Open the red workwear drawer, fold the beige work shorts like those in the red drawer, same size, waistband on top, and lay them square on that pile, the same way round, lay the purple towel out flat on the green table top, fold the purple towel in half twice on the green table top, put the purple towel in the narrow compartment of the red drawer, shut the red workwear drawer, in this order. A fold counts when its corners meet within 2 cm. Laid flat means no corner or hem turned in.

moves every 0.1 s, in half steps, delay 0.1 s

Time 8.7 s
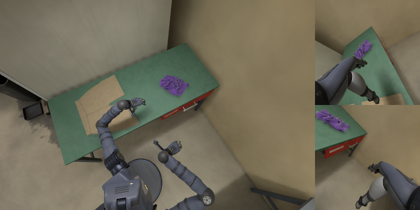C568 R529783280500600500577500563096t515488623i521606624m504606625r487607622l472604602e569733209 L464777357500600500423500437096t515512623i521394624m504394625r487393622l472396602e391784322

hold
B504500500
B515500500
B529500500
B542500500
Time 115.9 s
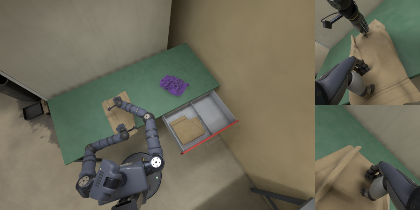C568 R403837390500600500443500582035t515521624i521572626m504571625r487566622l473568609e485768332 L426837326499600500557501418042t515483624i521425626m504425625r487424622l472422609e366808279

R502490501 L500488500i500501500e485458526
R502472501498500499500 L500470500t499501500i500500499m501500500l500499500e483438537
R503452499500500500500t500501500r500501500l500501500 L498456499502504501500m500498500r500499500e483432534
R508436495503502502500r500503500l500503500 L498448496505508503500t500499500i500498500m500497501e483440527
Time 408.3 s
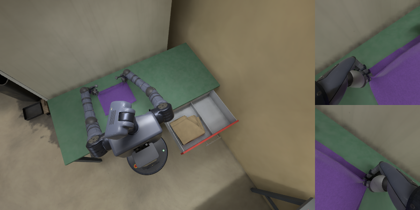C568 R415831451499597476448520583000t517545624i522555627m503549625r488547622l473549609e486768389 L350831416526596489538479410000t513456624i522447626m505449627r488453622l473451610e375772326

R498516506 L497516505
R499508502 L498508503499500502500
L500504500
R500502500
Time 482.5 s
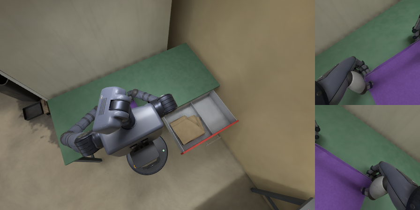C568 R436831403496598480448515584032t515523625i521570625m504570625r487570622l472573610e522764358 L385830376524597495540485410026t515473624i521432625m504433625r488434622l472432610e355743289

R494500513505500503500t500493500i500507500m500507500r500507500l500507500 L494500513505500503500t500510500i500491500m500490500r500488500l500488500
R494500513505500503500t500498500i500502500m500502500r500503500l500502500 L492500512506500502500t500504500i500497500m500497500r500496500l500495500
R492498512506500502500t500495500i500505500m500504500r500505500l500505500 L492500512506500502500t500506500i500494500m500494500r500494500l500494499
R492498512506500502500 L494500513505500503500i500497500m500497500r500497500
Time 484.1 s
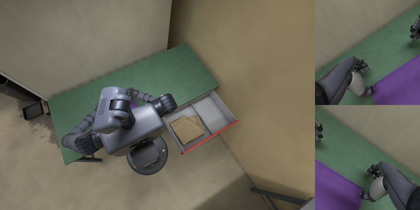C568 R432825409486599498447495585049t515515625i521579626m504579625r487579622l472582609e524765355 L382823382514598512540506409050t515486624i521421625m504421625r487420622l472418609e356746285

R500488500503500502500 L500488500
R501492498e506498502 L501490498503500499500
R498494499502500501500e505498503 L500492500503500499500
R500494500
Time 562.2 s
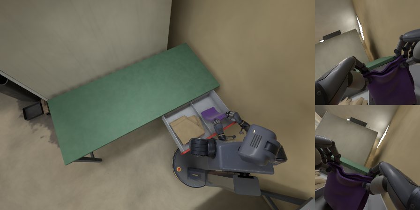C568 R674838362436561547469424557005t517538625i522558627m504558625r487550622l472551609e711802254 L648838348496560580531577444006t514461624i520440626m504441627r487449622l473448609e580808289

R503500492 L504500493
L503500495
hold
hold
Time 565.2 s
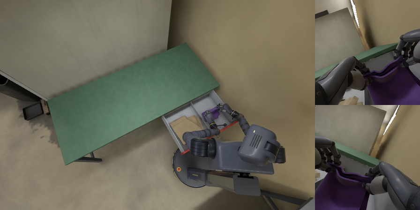C568 R659850388443576532461441570005t517537625i522557627m504557625r487550622l472551609e707803285 L633850374504575566539560430006t514463624i521442626m504442626r487449622l473449609e566805304

R484502528 L482502529
R486500522498500499500 L486502522498500499500
R490500515 L493500515
R496500509499500497500 L495500508
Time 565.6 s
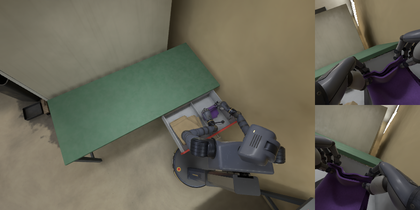C568 R656850394444577531461442572005t517537625i522557627m504557625r487550622l472551609e704802290 L629851380504576565539558429006t514463624i521442626m504442626r487449622l473449609e564804306

hold
hold
hold
hold
R498500503 L498500503
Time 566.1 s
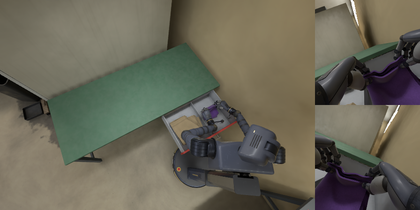C568 R656850395445577531460443572005t517537625i522557627m504557625r487550622l472551609e704802291 L629851380504576565539558429006t514463624i521442626m504442626r487449622l473449609e564804306

R496500507 L496500507
R492500512 L492500512
R490500515 L490500515
R486500522 L488500523
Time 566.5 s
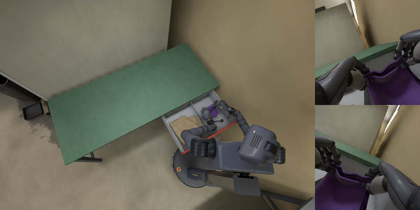C568 R654850397445577531461443572005t517537625i522557627m504557625r487550622l472551609e702801293 L627851383504576565539558429006t514463624i521442626m504442626r487449622l473449609e563804307

R484500528 L484500528
R482500531 L482500531
R482500531 L482500531
R482500531 L482500531e492490519
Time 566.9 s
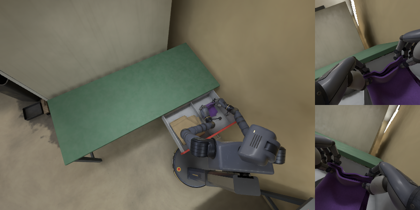C568 R651851403444577531460443572005t517537625i522557627m504557625r487550622l472551609e698800300 L624851389504576565539558429006t514463624i521442626m504442626r487449622l473449609e562803309

R483500530500500500500 L482500529e492490519
R486500525 L485500523
R490500520 L488502518
R491500513 L492500512
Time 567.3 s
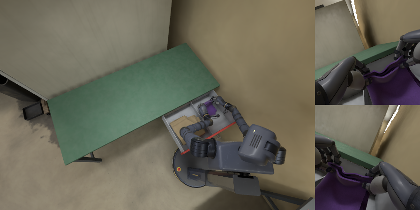C568 R648851409444577531460443572005t517537625i522557627m504557625r487550622l472551609e693797307 L621851394504576565539558429006t514463624i521442626m504442626r487449622l473449609e561801312

R495500508 L496500507
L498500503
hold
L500498500
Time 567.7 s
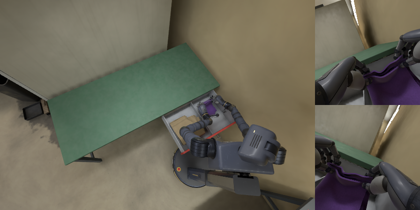C568 R647851410444577531460443572005t517537625i522557627m504557625r487550622l472551609e692797308 L620851395504576565539558429006t514463624i521442626m504442626r487449622l473449609e560801312

hold
R501500498
R503500495 L502500497
R505500492 L507500490
R509498482 L513500480
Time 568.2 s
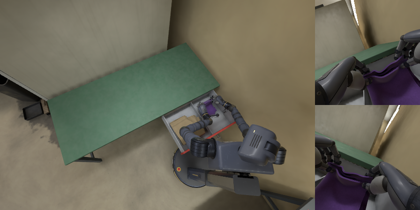C568 R647851409444577531460443572005t517537625i522557627m504557625r487550622l472551609e693797307 L620851395504576565540558429006t514463624i521442626m504442626r487449622l473449609e561801312

R516498472 L516498472
R523498460 L521498461
R528498454e542514451 L526498453
R529498452e544510450 L530498450
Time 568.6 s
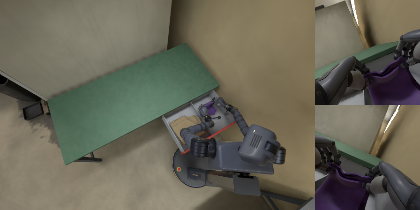C568 R652851401445577531460443572005t517537625i522557627m504557625r487550622l472551609e699800298 L625851387504576565539558429006t514463624i521442626m504442626r487449622l473449609e562803308

R529496452 L529496452
R527494451501500503500 L529494452502500501500
R528492449505500503500 L528494449503500502500e518506483
R528490449507500504500 L528492449505500503500e520506484
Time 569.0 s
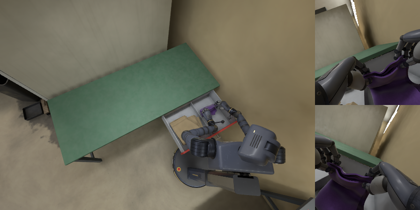C568 R658849391444576532461441571005t517537625i522557626m504557625r487550622l472551609e707802286 L631850376504575566539559429006t514463624i521442626m504442626r487449622l473449609e565805304

R529488452507500504500 L529488452505500503500e521506483
R529488452505498503500 L527488451507498504500e520508480
R526486453507498504500 L528484454507500504500
R526482453508500505500 L526482453508500505500
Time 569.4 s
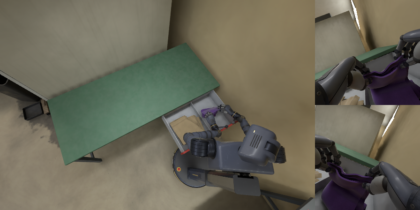C568 R664847381442573536463437568005t517537625i522557627m504557625r487550622l472551609e711803275 L637847366501572569537564432006t514463624i521442626m504442626r487449622l473449609e570806300

R523478453510500507500 L523478453511500505500
R522476452511500505500 L522478452511500505500
R520478451510500507500 L522478452508500505500
R518482450507500504500 L518480450507500504500
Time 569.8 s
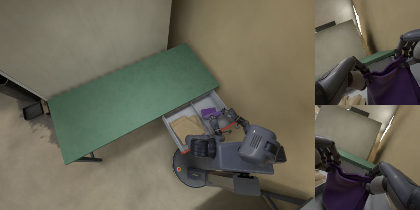C568 R669842370439568541465430563005t517537625i522557627m504557625r487550622l472551609e712803263 L642842356499567574535570437006t514462624i521441627m504441626r487449622l473449609e573807296

R514484449e515488450 L514486449
R509488456 L509490456
R504494464 L507492464
R502498475 L502496475
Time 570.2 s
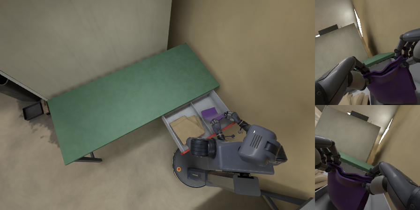C568 R671839361439567542466429562005t517537625i522557627m504557625r487550622l472551609e714801253 L644839346498566575534571438006t514462624i521441627m504441626r487449622l473449609e575808291

R500498486 L501498487
R500498496 L502500494
R501500498
hold
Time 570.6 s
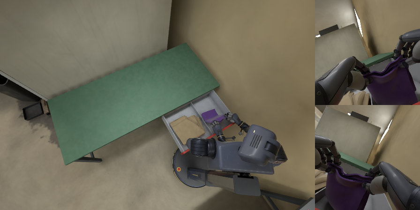C568 R671839359438567542466429562005t517537625i522557627m504557625r487550622l472551609e714801251 L644839344498566575534571438006t514462624i521441627m504441626r487449622l473449609e575808290

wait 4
Lt503478491
Lt502487495i500509496m500504497r500496500l499495501
Lt501501499i500499498m500497498r500489500l499490500
Lt501509500i500494499m500493499r501490500l500487500
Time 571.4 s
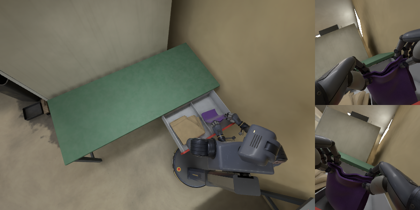C568 R671839359438567542466429562005t517537625i522557627m504557625r487550622l472551609e714801251 L644839344498566575534571438008t515463624i521440626m504439626r487444622l472444610e575808290

Lt501510500i500494499m500494499r501491499l500492500
Lt500509501i500495500r500494500l501492500
Lt500504500i500498500m500499500r500496500
Lt500500501
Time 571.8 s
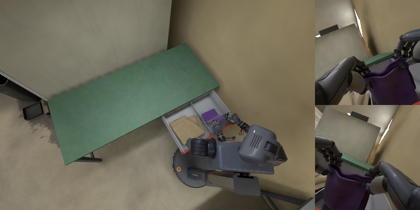C568 R671839359438567542466429562005t517537625i522557627m504557625r487550622l472551609e714801251 L644839344498566575534571438025t515474624i521434625m504434625r487435622l473432609e575808290

Lt500499500i500501500
hold
Lt500499500
hold
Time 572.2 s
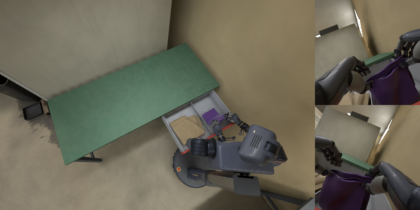C568 R671839359438567542466429562005t517537625i522557627m504557625r487550622l472551609e714801251 L644839344498566575534571438023t515472625i521435625m504434625r488434622l473431609e575808290

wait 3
L494498498t500501500i500499500r500499500
L489498495498502499500t500503500i500497500m500497500r500497500l500497500
L480496490498504499500r500497500
L471494486498506499500t500503500i500497500m500497500r500497500l500497500
L460492484497510498500t500505500i500494500m500495500r500494500l500495500
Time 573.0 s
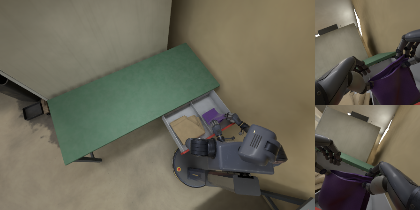C568 R671839359438567542466429562005t517537625i522557627m504557625r487550622l472551609e714801251 L641838343500567575533570437028t515475625i521432625m504431625r488431622l473429609e569809290

L454490482494514498500t500503500i500497500m500497500r500497500l500497500
L463492490492520502500t500507500i500493500m500493500r500493500l500493500
L475496503490522505500t500503500i500497500m500497500r500497500l500497500
L485498512489524510500t500506500i500495500m500495500r500495500l500495500
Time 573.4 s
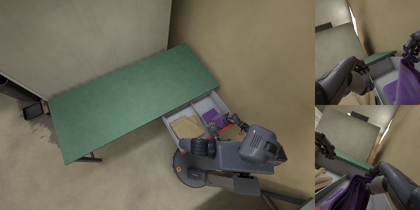C568 R671839359438567542466429562005t517537625i522557627m504557625r487550622l472551609e714801251 L634837340509571570525567430040t515481625i521425625m504425625r487425622l473422610e554808291

R500500500 L490500515489524514500t500503500i500498500m500498500r500498500l500498500
L490502520489524514500t500505500i500496500m500496500r500496500l500496500
L490504522487524513500
L489506524487524513500t500504500i500496500m500496500r500496500l500496500
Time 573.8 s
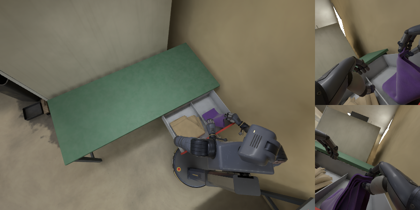C568 R671839359438567542466429562005t517537625i522557627m504557625r487550622l472551609e714801251 L631837343513578562505562421049t515485625i521421625m504421625r487421622l473418610e545804297

L490506527489524514500i500497500r500497500
L489508531489524514500t500503500i500497500m500497500r500497500l500497500
L490510534489522514500t500503500i500497500m500497500r500497500e468472541
L490512530490520512500i500498500m500498500r500498500e475474539
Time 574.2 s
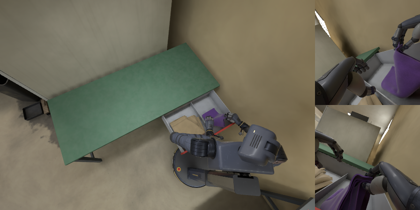C568 R671839359438567542466429562005t517537625i522557627m504557625r487550622l472551609e714801251 L629839349515584552485554417057t515489625i521417625m504417625r487417622l472414610e537799305

L495510523492516509500l500499500
L497508515494510506500
L498504511496506502500
hold
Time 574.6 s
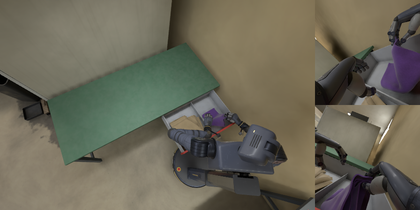C568 R671839359438567542466429562005t517537625i522557627m504557625r487550622l472551609e714801251 L628842353515588546473548416060t515491625i521416625m504416625r487415622l472413610e534796309

hold
hold
hold
hold
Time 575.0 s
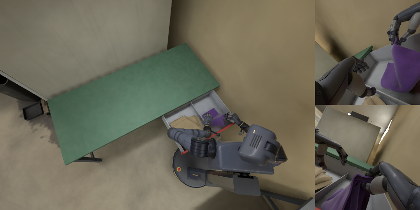C568 R671839359438567542466429562005t517537625i522557627m504557625r487550622l472551609e714801251 L628842354515588545473548416060t515491625i521416625m504416625r487415622l472413610e534796309

hold
L501502503499502502500
L501502506497506501500
L504504512496510502500
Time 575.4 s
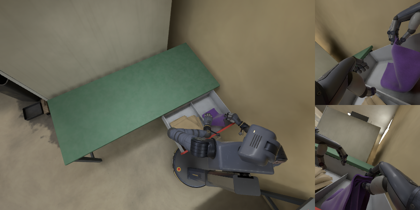C568 R671839359438567542466429562005t517537625i522557627m504557625r487550622l472551609e714801251 L628842354515588544471547416060t515491625i521416625m504416625r487415622l472413610e534795310

L505506518495514504500i500499500m500499500r500499500
L510508525492518505500
L513510528488524507500
L517512533488526507500
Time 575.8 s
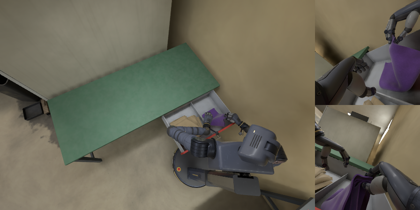C568 R671839359438567542466429562005t517537625i522557627m504557625r487550622l472551609e714801251 L630844358517591538461542418060t515491625i521415625m504415625r487415622l472413610e533791315

L520514532488526507500t500501500l500499500e505468548
L521516530488526507500e511468550
L523516531488526507500e516468549
L526518529488526507500e523468549
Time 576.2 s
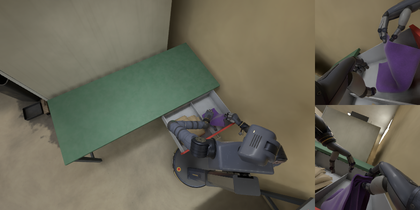C568 R671839359438567542466429562005t517537625i522557627m504557625r487550622l472551609e714801251 L634847364518595527443532425061t515491625i521415625m504415625r487415622l472412609e535785326

L528518530488524507500e531466551
L531520530489524510500
L535520530488524511500
L540522531489522514500
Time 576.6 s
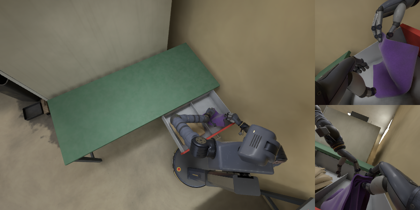C568 R671839359438567542466429562005t517537625i522557627m504557625r487550622l472551609e714801251 L641852370516597516428522434061t515492625i521415625m504415625r487415622l472412610e544777337

L540524531489522514500
L535522527491518511500
L528516523492514509500
L520510513496510507500
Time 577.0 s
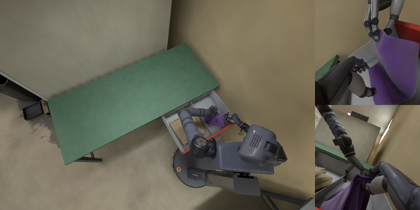C568 R671839359438567542466429562005t517537625i522557627m504557625r487550622l472551609e714801251 L649857376509599506418511444061t515492625i521415625m504415625r487415622l472412610e559768346

L512504508498506503500
L503502502
L501500503
hold
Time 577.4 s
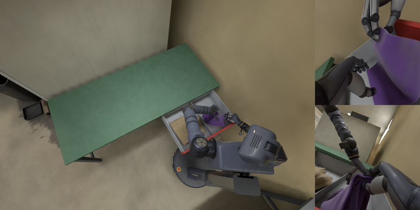C568 R671839359438567542466429562005t517537625i522557627m504557625r487550622l472551609e715801251 L651858378506600504415507447061t515492625i521415625m504415625r487415622l472412610e563765348

L501500498
hold
R500498500 L498506499
Re510508499 L500514500e502510501
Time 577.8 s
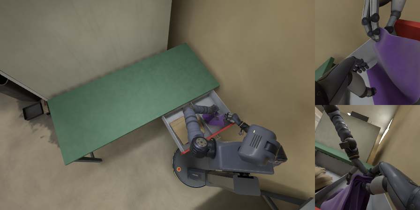C568 R671839359438567542466429562005t517537625i522557627m504557625r487550622l472551609e714801251 L651858378506600504415508447061t515492625i521415625m504415625r487415622l472412610e563766348

R500498500e517516496 L500522500e503520502
Re520522494 L500528500e501528503
Re520522494 L500532500e499534502
Re519524496 L500536500e500536500
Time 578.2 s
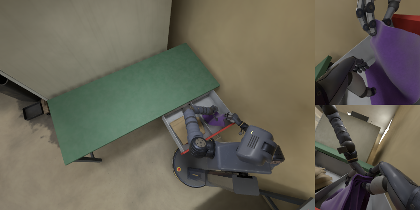C568 R671839359438567542466430562005t517537625i522557627m504557625r487550622l472551609e718805250 L651864378506600504415508447061t515492625i521415625m504415625r487415622l472412610e564772348

Re518522498 L498534499e500534500
R500500500e516518498 L498528499e500528500
Re510514499 L500518500e500520500
L500510500e500512500
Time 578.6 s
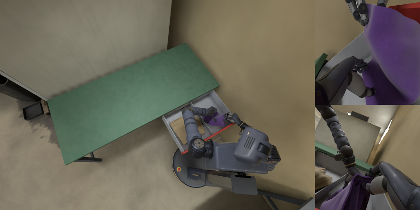C568 R671839359439567542466430562005t517537625i522557627m504557625r487550622l472551609e722809250 L651871378506600504415508447061t515492625i521415625m504415625r487415622l472412610e564778348

hold
hold
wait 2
L500502500
L500506500
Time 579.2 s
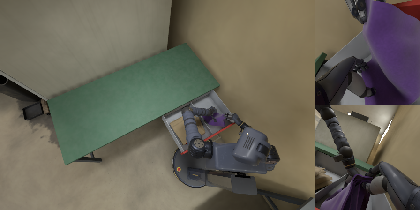C568 R671839359438567542466429562005t517537625i522557627m504557625r487550622l472551609e722809249 L651871378506600504415508447061t515492625i521415625m504415625r487415622l472412610e564778348

L502510501499500502500
L502512501
L501512503498500503500
L500512500498500503500
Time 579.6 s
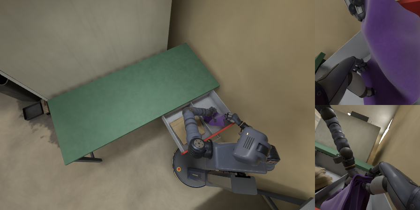C568 R671839359438567542466429562005t517537625i522557627m504557625r487550622l472551609e722809249 L651873378505600503415506447061t515492625i521415625m504415625r487415622l472412610e566778348

L501512503498500503500
L499514502498500503500
L499512502498500503500
L500514500
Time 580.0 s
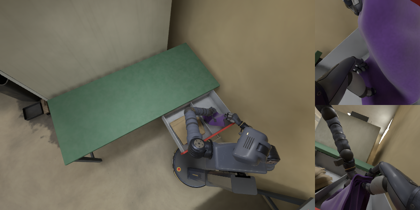C568 R671839359438567542466429562005t517537625i522557627m504557625r487550622l472551609e722809249 L651876378503600502415503447061t515492625i521415625m504415625r487415622l472412610e570778348

L499512502
L498512499499500502500t500500499
Lm500499500
hold
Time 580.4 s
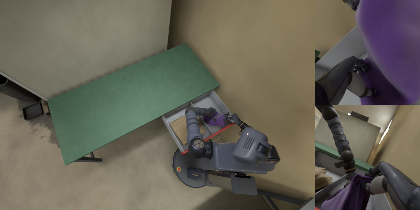C568 R671839359438567542466429562005t517537625i522557627m504557625r487550622l472551609e722809249 L651877378502600501415502448061t515492624i521415625m504415625r487415622l472412610e571778348

Lt501500500i500499500
L498506499m500499501
hold
Lt501500501
hold
R500500500
Lm500498500
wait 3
Lm500498501
hold
hold
Li500499500
hold
R499502502 Lt501500500
R501504503 Le494512494
